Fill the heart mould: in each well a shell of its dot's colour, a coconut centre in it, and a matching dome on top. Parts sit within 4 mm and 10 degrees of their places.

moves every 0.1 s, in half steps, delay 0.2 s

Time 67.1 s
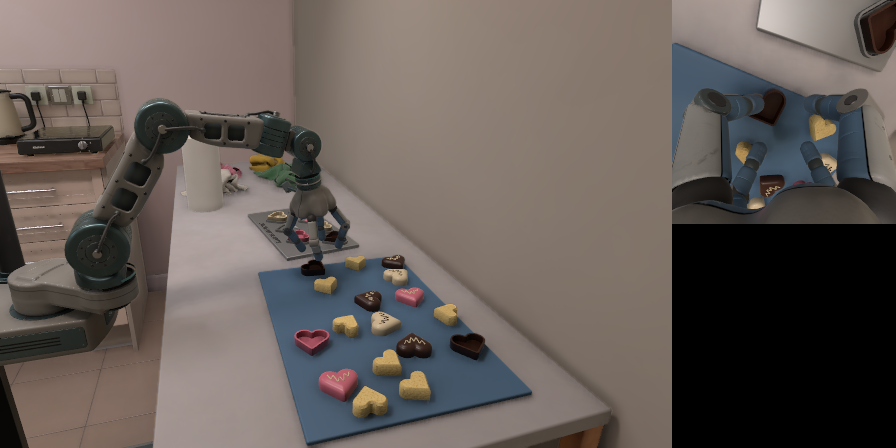C522 R487611500512599511599488497070t500455657i544500657m500544657r455500657e413535466

R497520500492486506500t500502500i497500500m500497500r503500500
R499510502496494502500t500503499i495500499m500495499r505500499
Rt500501500i500500501m500500501r501500500
Rt500500501i501500501m500501501
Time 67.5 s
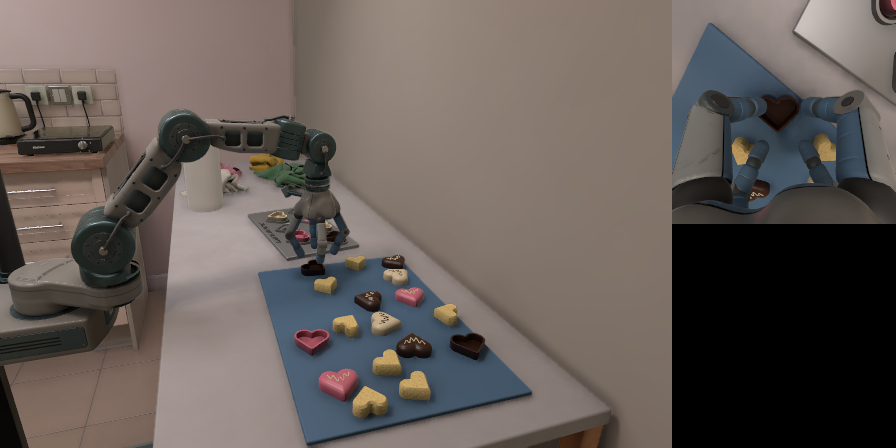C522 R486615500500600501598500519062t500459657i540500657m500540657r459500657e420540472

Rt500499501r498500501
R498500499i501500500m500501500
R491506498498500499500
R483512496
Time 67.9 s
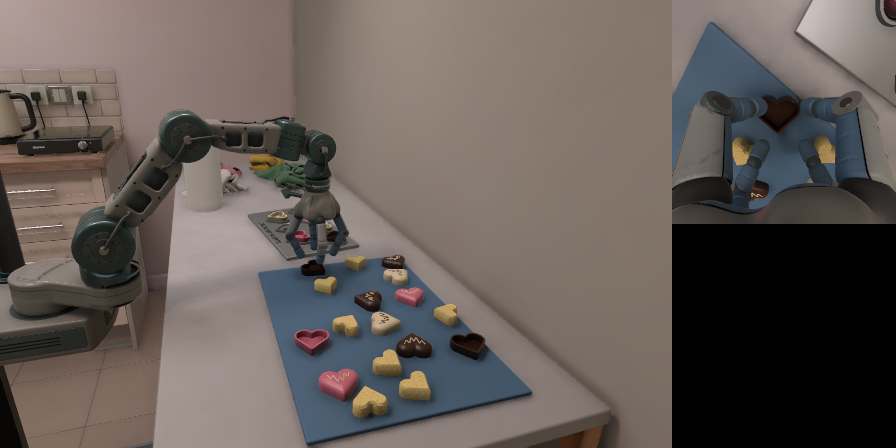C522 R485616501500600500598500520061t500460658i540500658m500540658r460500657e420540473

R483522496
R487532497
R494532498
R497526500t500505500i495500500m500495500r505500500
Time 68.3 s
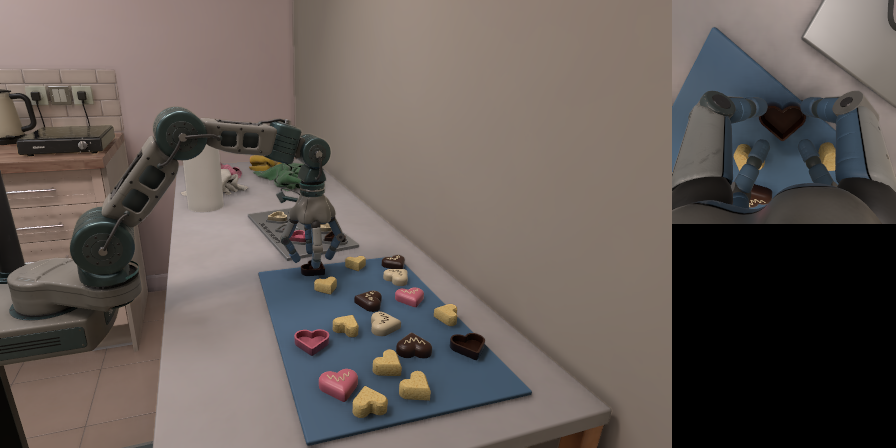C522 R483619500500600499598500520062t500460657i540500658m500540658r460500657e418539472

R500514500
R500506500t500505500i495500500m500495500r505500500
Rt500505500i495500500m500495500r505500500
Rt500501499i498500499m500498499r502500499
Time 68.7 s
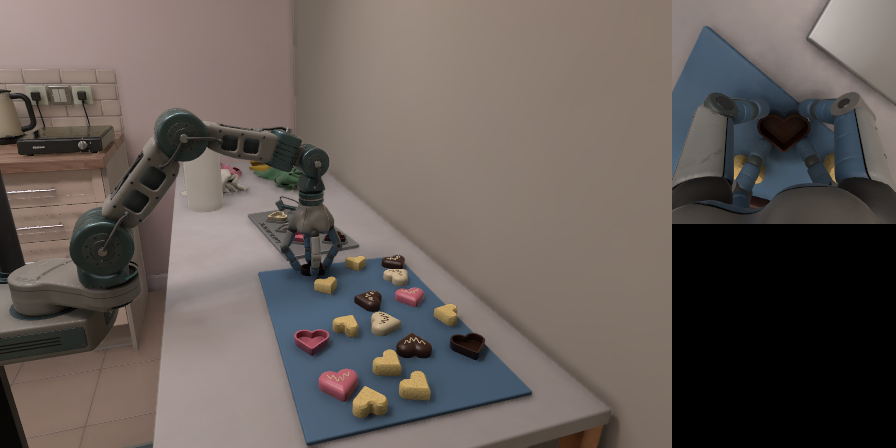C522 R482624500500600499598500520054t500464658i537500658m500537658r463500657e418540472

Rt500504499i493500498m500493498r507500498
Ri494500498
Rt500504499r506500498
R499488502500502500500
R497466503500504500500
R492452519500518500500
R482452543500542500500
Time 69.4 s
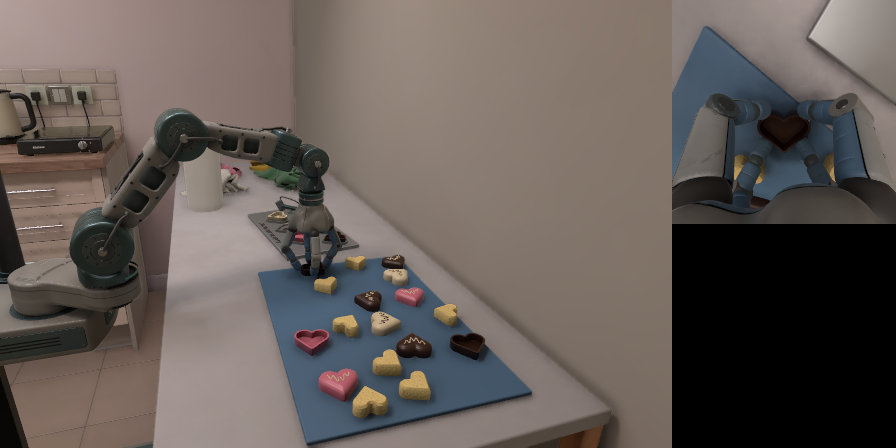C522 R482624500500600499598500520051t500465657i535500657m500535658r464500657e418539472

R474464565500564500500e485494530
R467478577500576500500
R464490580500582500500
R464496582500584500500
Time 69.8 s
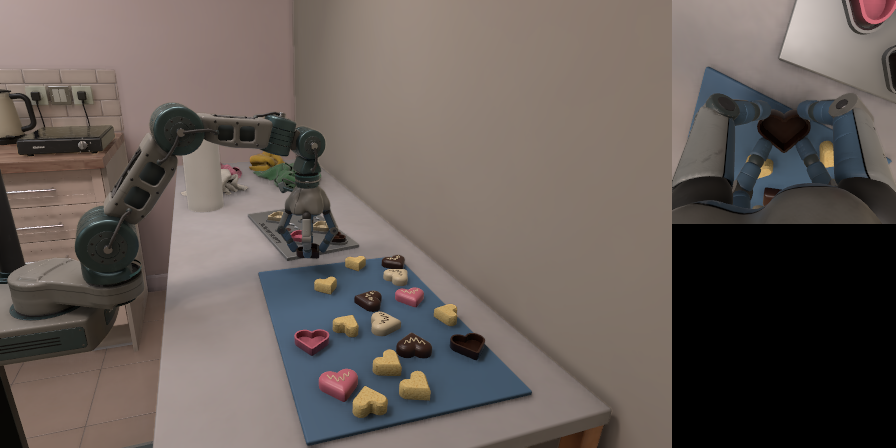C522 R479614508500600500600500493051t500465657i535500657m500535658r464500657e415537476

R464500582500584500500
R463500581500584500500
R464500582500584500500
R464500582500584500500
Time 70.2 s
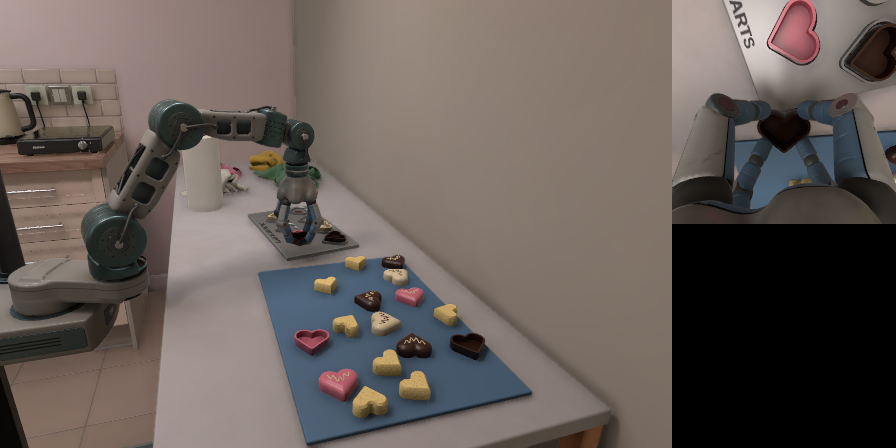C522 R471613525500600499578500438051t500465657i535500657m500535658r464500657e412536485

R464500582501584498500
R464500580501584498500
R467502577501580498500e492508546
R468506572500574500500
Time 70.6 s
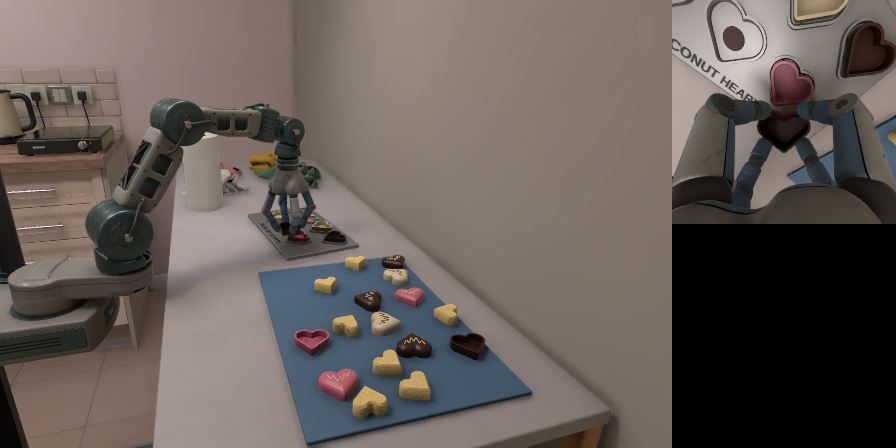C522 R465613540500600499536499407051t500465657i535500657m500535658r464500657e409537496

R475512557500560500500
R481520541500542500500
R491520523501524498500
hold
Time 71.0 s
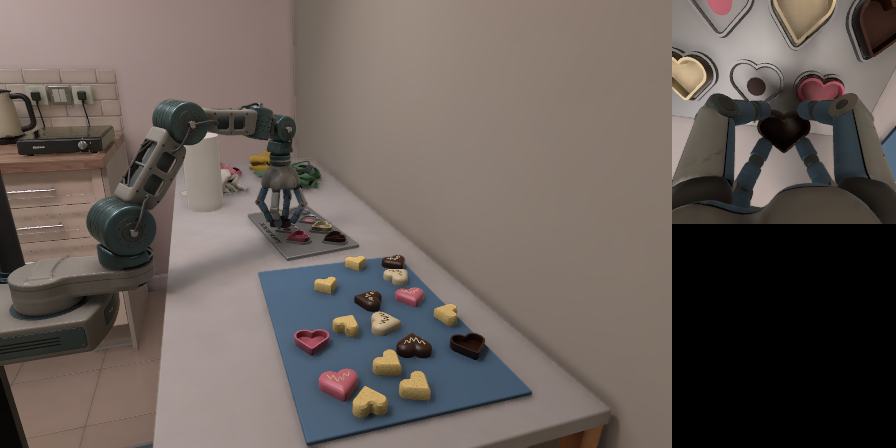C522 R457614557500600499477499403051t500465657i535500657m500535658r464500657e408538506

hold
R498498499500500500500
hold
R502500501
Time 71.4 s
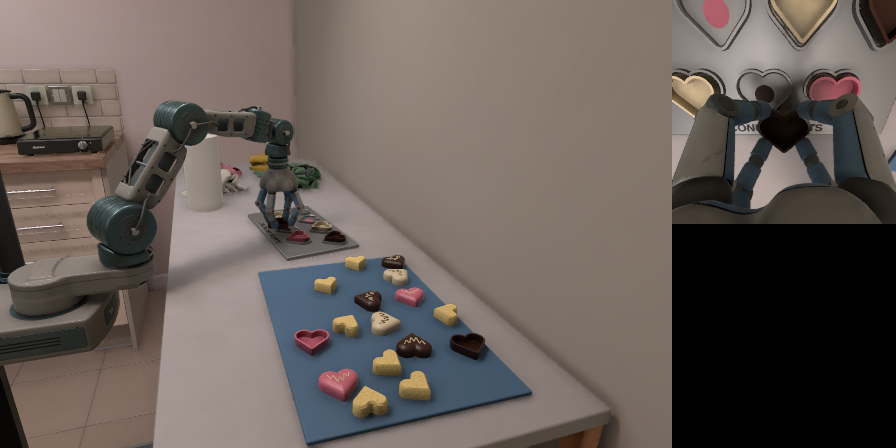C522 R456617560500600500467500406051t500465657i535500657m500535658r464500657e407539508

R510502513
R516504527502502501500
R522508539
R523512543
R520516535
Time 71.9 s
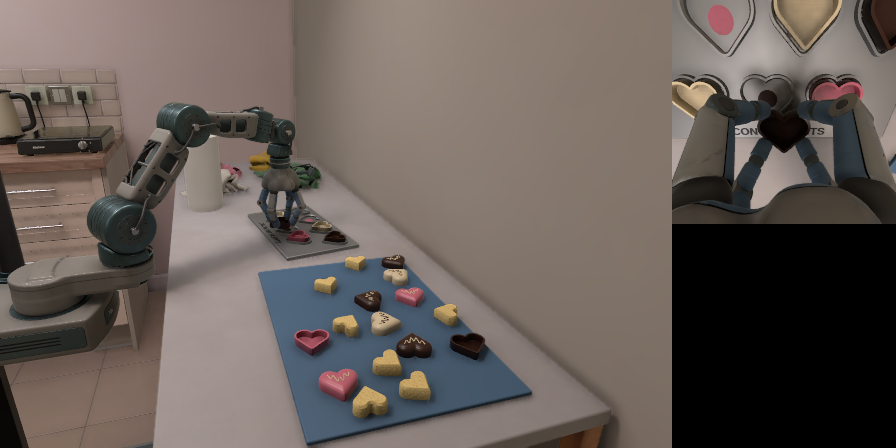C522 R458617562500600500466500406051t500465657i535500657m500535658r464500657e409541511

R513520524500500500500
R507520511
R503516503
R500508500
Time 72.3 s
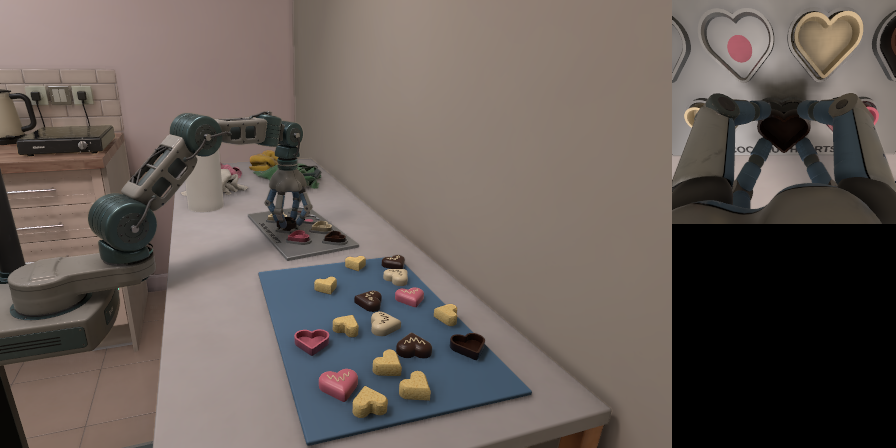C522 R462620570499600500466500406051t500465657i535500657m500535658r464500657e412548518

hold
hold
hold
R500502497t500501499i497500499m500497499r503500499
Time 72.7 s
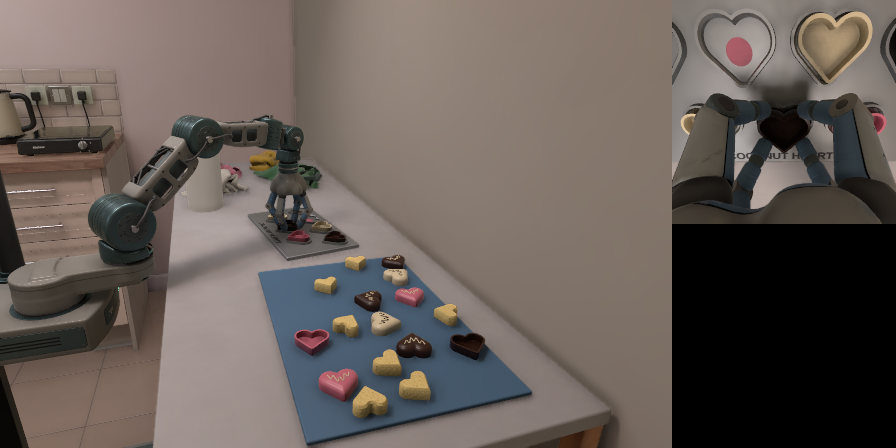C522 R462622570499600500466500406051t500465657i535500657m500535658r464500657e413549518

Rt500501500i501500500m500501500r501500500
Rt500498500i502500500m500502500r498500500
R500500500t500496500i504500500m500504500r496500500
Rt500496500i504500500m500504500r496500500
Rt500497500m500503500
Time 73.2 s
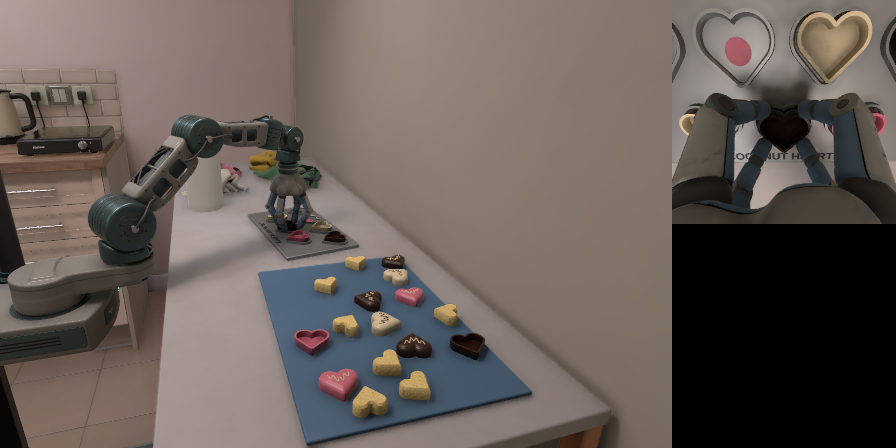C522 R462623570499600500466500406054t500465657i536500658m500537658r463500658e413548518

Rt500498500r499500500
R500488500
R500468497500498500500
R505452478497490497500
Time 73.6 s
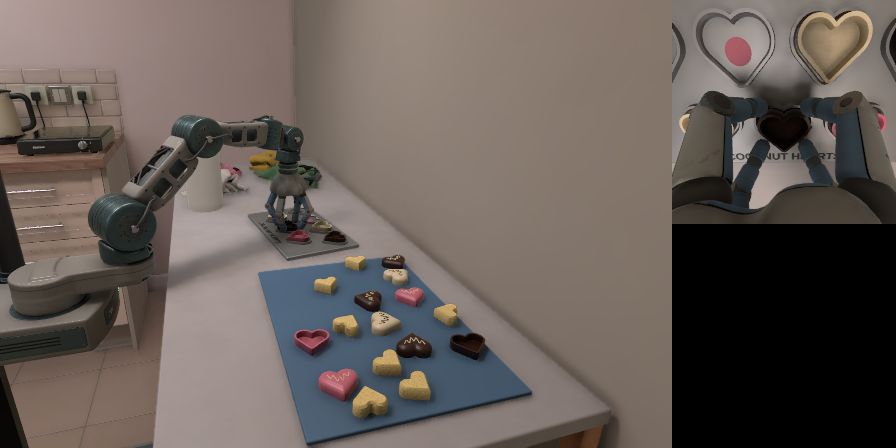C522 R462623570499600500466500406062t500460657i540500658m500541658r460500658e413548518

R516446448491478495500
R522456422486464491500t500488500i512500500m500512500r488500500
R523472402483456489500t500482500i518500500m500518500r482500500
R522486390480450486500i516500500
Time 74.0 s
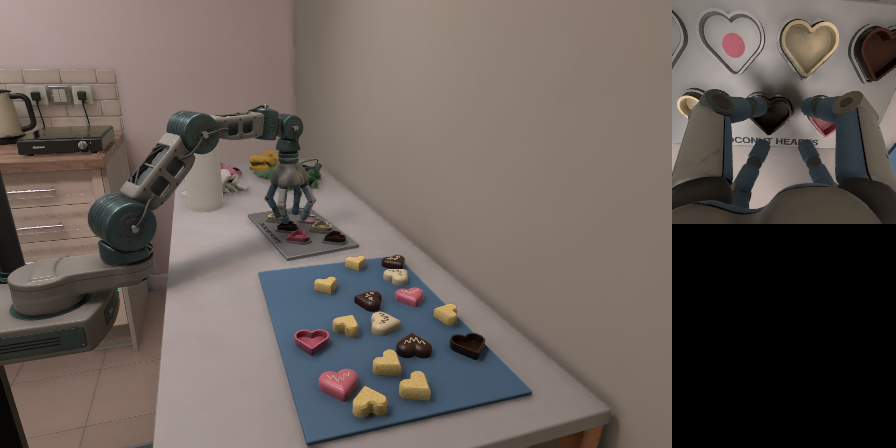C522 R464614565501600498473498404062t500460657i540500658m500541658r460500658e411546517

R522492385480448483500r490500500
R522494385483448480500
R520494386486448480500
R519494388487450481500
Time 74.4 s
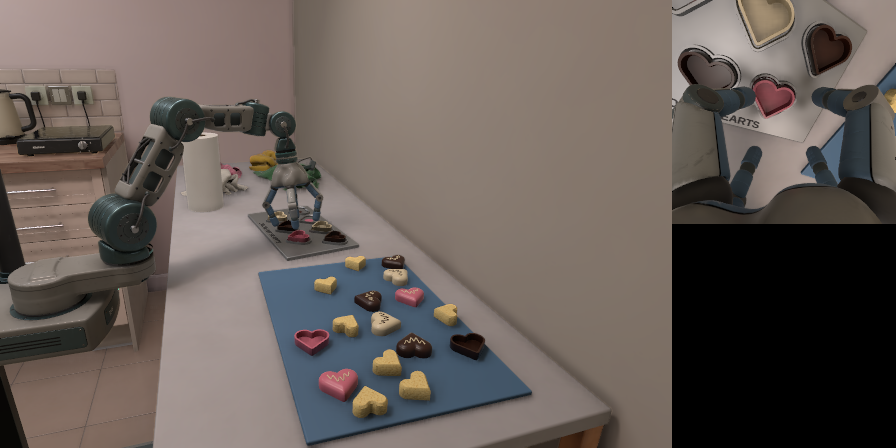C522 R469610544513599489506488401096t500442657i557500658m500557658r443500658e405537509

R519494388488450480500
R516494388492448478500
R513494385495448478500
R512494384498448477500
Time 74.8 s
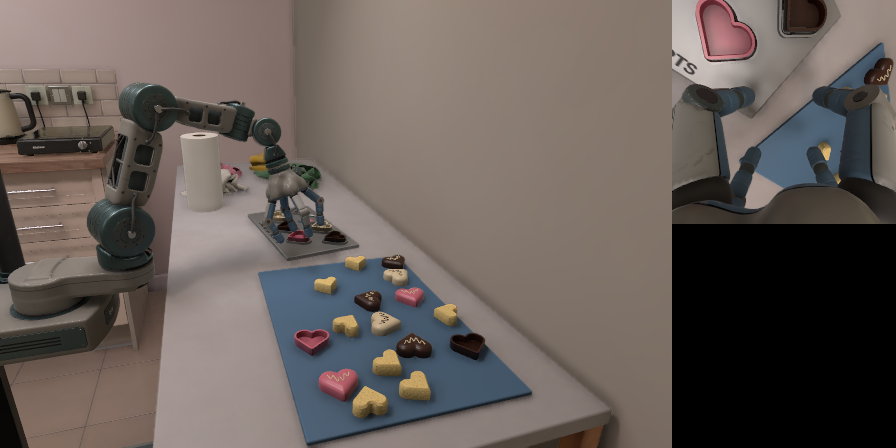C522 R474608517534593489543474413097t500442657i558500658m500558658r441500658e397528490

R510496386500450479500
R510496386501450477500
R509496384502450479500
R509496382507448480500
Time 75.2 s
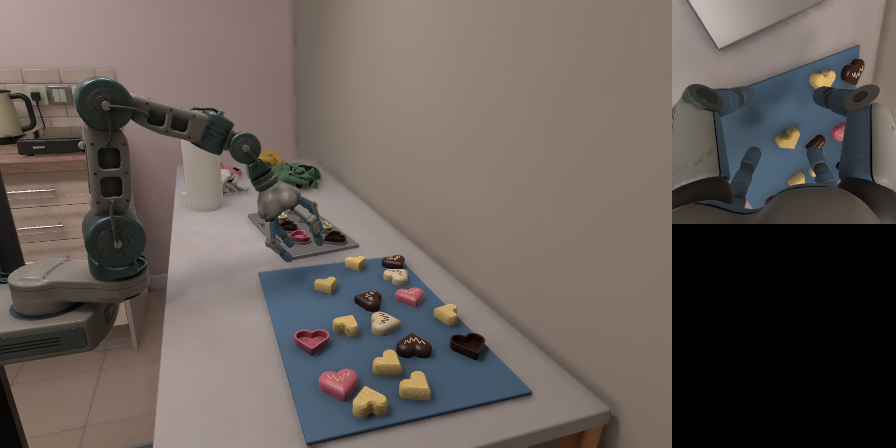C522 R477607494551586504566464435098t500442657i558500658m500558658r441500658e385524466

R509496382508448481500
R508496379511450481500
R508496379513450482500
R510496377514450483500
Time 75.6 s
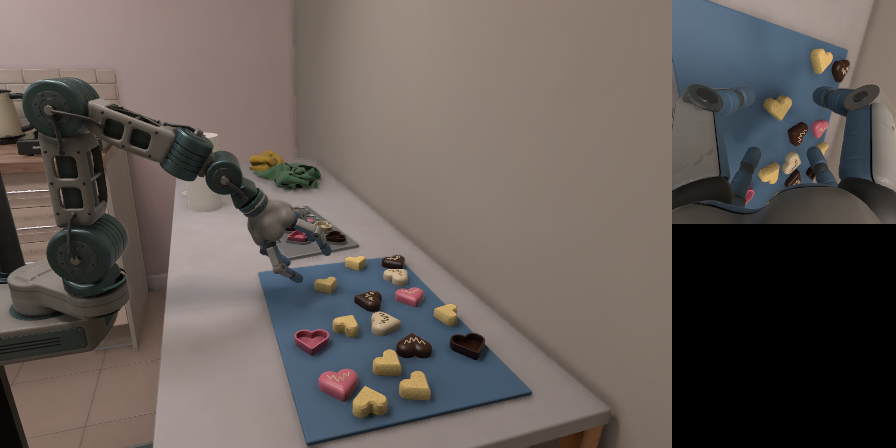C522 R479606470558577528580454461098t500442657i558500658m500558658r441500658e378524447

R511498376516450485500
R510500383517452486500
R509506390516458487500
R507518411513466490500
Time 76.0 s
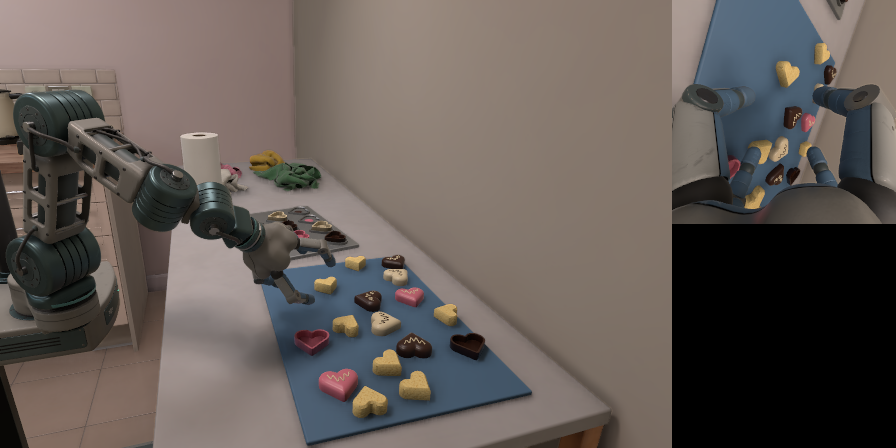C522 R481605446552566554583447485098t500442657i558500658m500558658r441500658e387528426

R504528440510476495500
R502528470505486497500
R502516488
R501506498
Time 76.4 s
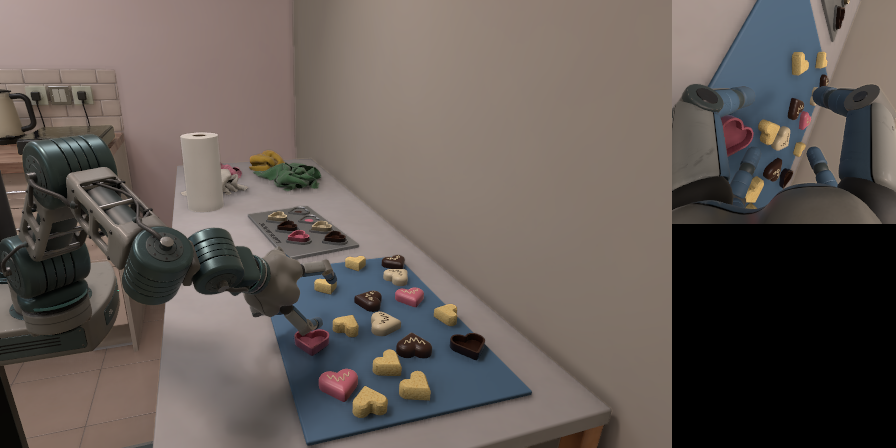C522 R481607430542558570582442498098t500442657i558500658m500558658r441500658e400542405

hold
hold
hold
R511504493500504503500
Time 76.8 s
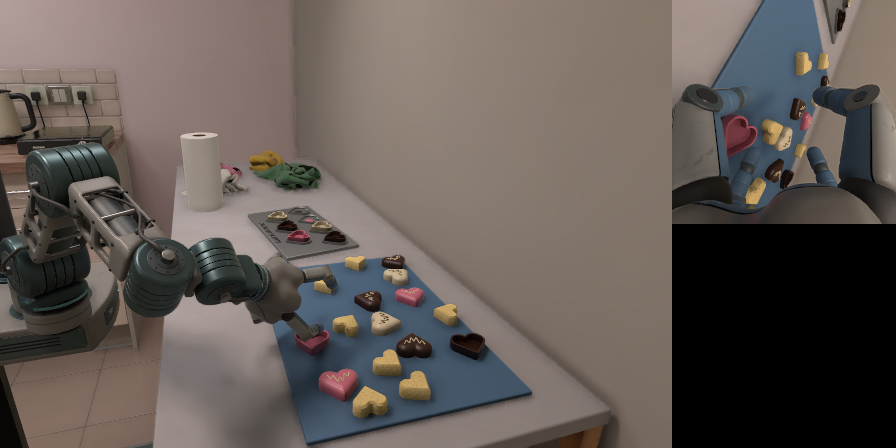C522 R481609430542557570581442499098t500442657i558500658m500558658r441500658e402545402

R520512488500506503500
R523524485500508500500
R520534486500508500500
R512536492
R504530498
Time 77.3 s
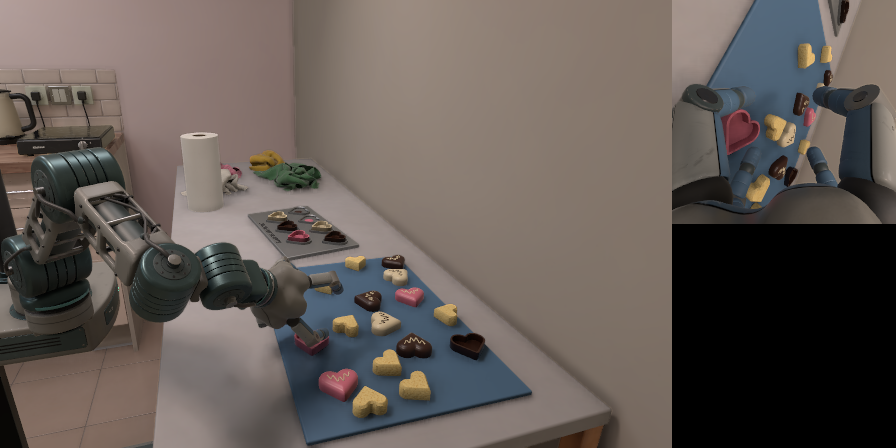C522 R485611428544558569582443496098t500442657i558500658m500558658r441500658e404546402

R500516500
R500504500
hold
Rt500501500i499500500m500499500r501500500
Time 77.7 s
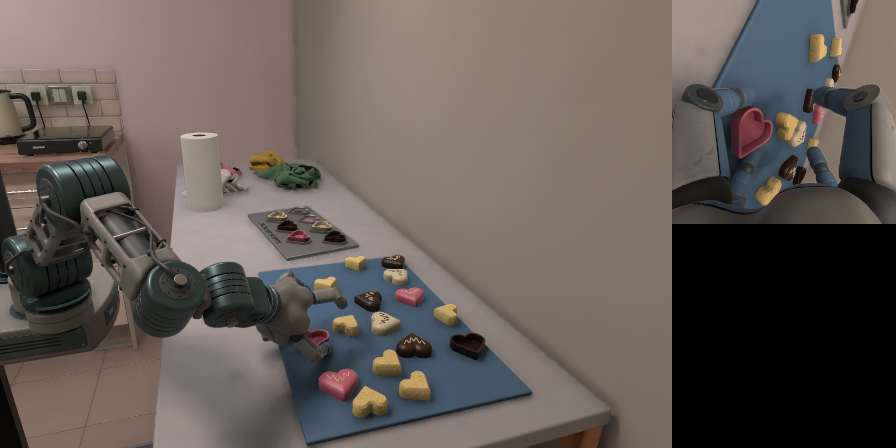C522 R486617427545558568582443494098t500442657i558500658m500558658r442500658e405549401

Rt500504500i494500500m500494500r506500500
hold
Rt500505499i493500499m500493499r507500499
Rt500505500i493500499m500493499r507500499
Rt500501500i498500500m500498500r502500500
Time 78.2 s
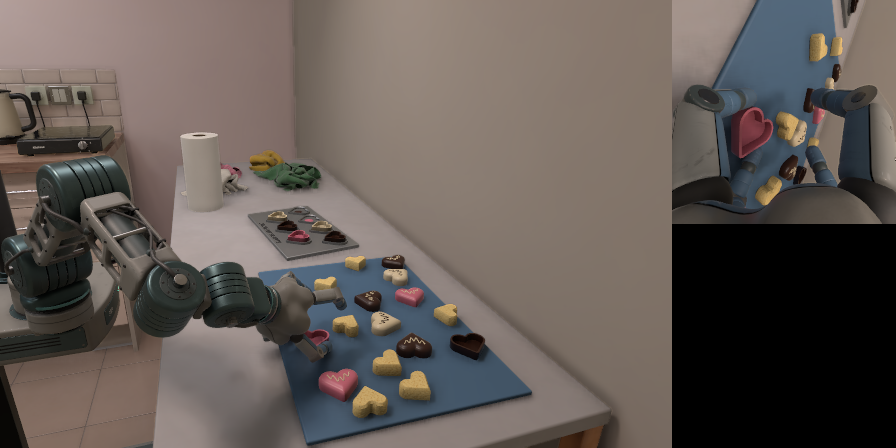C522 R486617427545558568582443494093t500444657i555500658m500556658r445500658e405549401

Rt500503500i495500500m500495500r506500500
hold
Rt500505499i495500499m500494499r507500499
Rt500506499i496500499r507500499
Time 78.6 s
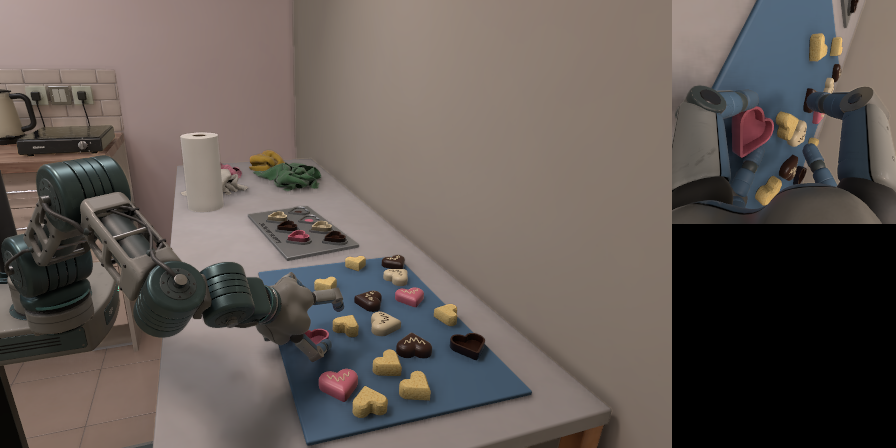C522 R486617427545558568582443494083t500447657i549500657m500549657r449500657e405549401

Rt500505500r506500499
Rt500503500i500500501m500501500r505500499
Ri502500500r504500499
Rt500502500i503500501m500503501r503500500
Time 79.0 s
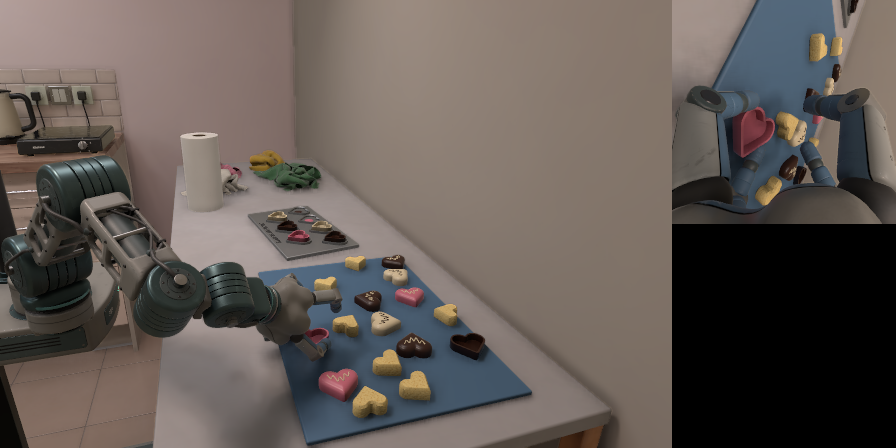C522 R486617427545558568582443494077t500448657i544500656m500544656r450500657e405549401

Rm500503501r503500500
Ri502500501r502500500
Rt500504500i498500500m500498500r507500499
Rt500505499i496500499m500496499r508500499
R499488502
R499466504
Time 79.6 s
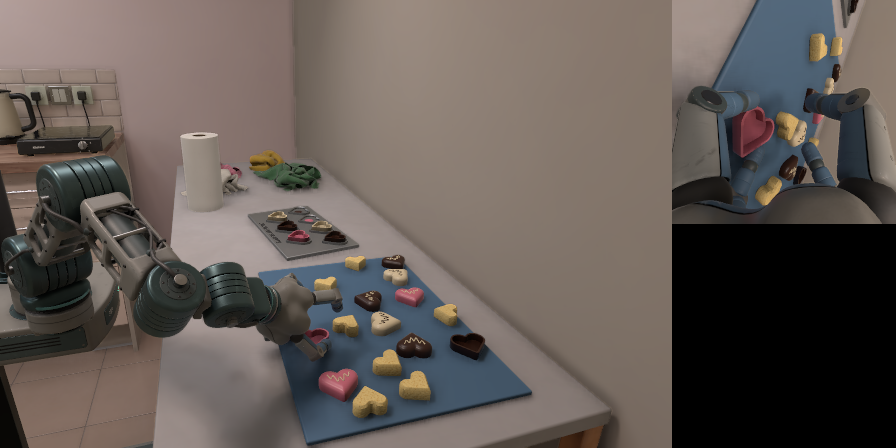C522 R486617427545558568582443494080t500448657i547500658m500547657r449500658e405549401

R498446524498506499500
R495436559498512499500e458438553
R491446597500520500500
R489466622500526500500
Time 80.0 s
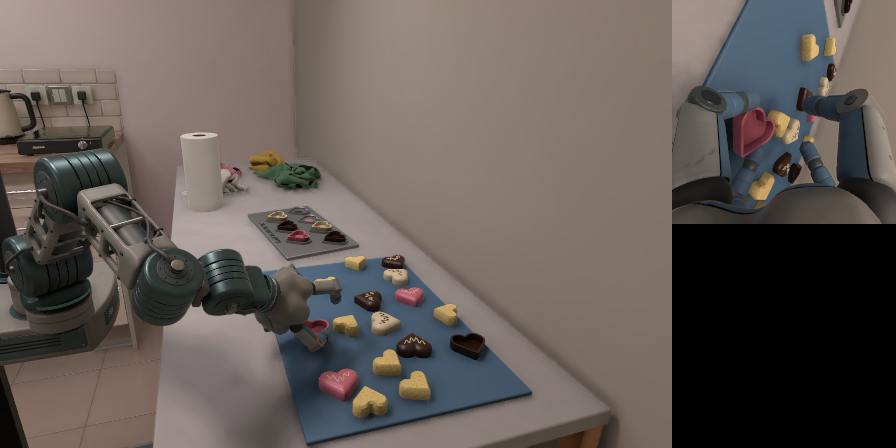C522 R486613427546558568582443494076t500449657i543500657m500544656r450500658e403545403

R487486636500528500500
R486496640500530500500
R483500638500530500500
R483502638499530502500
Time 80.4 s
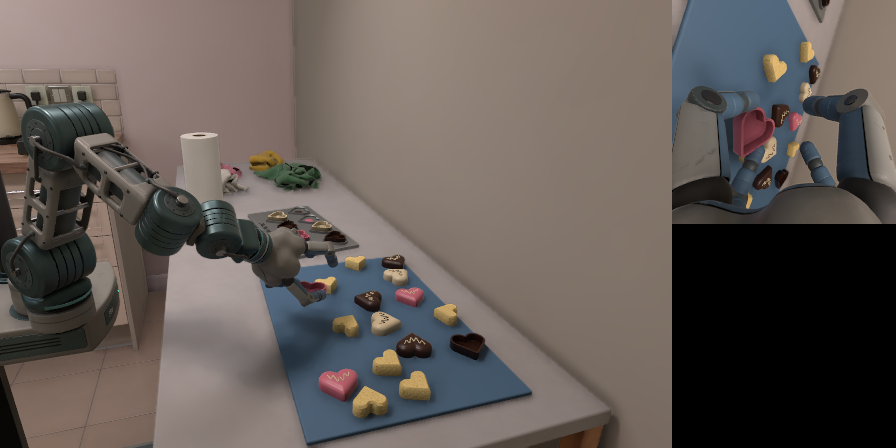C522 R485603452557558558579442479076t500449657i543500656m500543656r450500658e392530422

R485502639499530502500
R486502640499530502500
R487502639499530502500e476496584
R487500639500530500500e492500587
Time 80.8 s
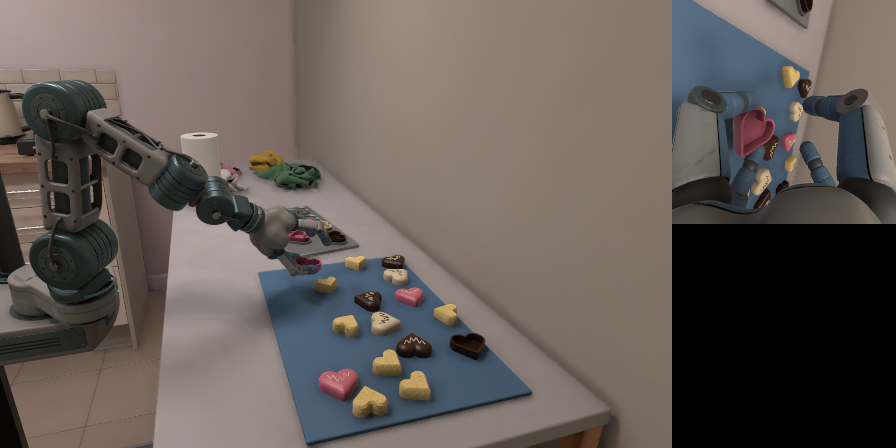C522 R482604480568558545573442463076t500449657i543500656m500543656r450500658e381525443

R486500640498530499500e506500602
R486500643498532499500
R486500643499532502500
R486500640500532500500
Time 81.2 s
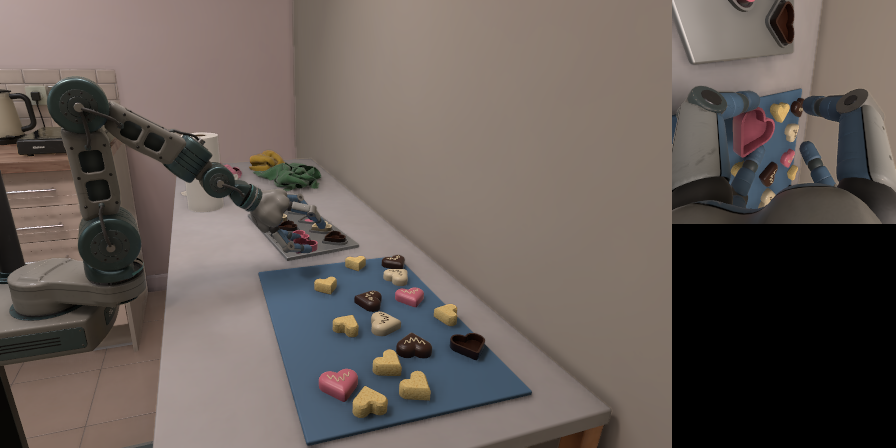C522 R480604508576558530563442449076t500449657i543500656m500543656r450500658e378524461

R486500640500532500500
R486502643497532500500
R486504643497532500500
R486504640500532500500
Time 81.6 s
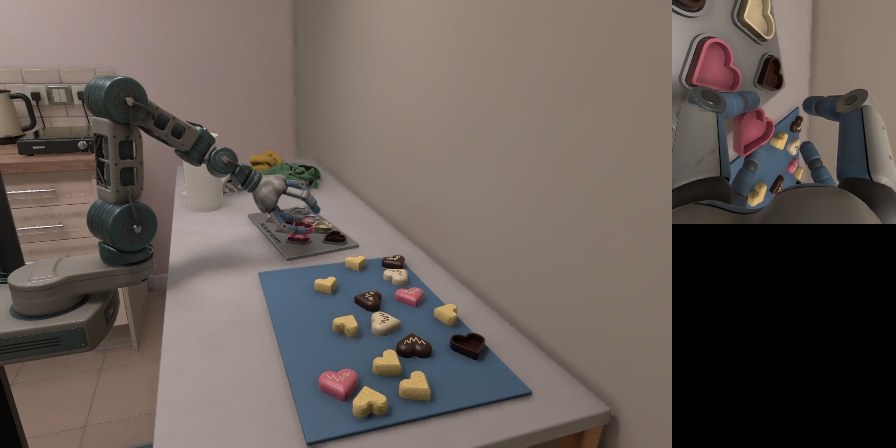C522 R477603537581557513551442436076t500449657i543500656m500543656r450500658e382525491

R485504632500530500500
R487504617500526500500
R490504599498520499500
R493502576498516499500
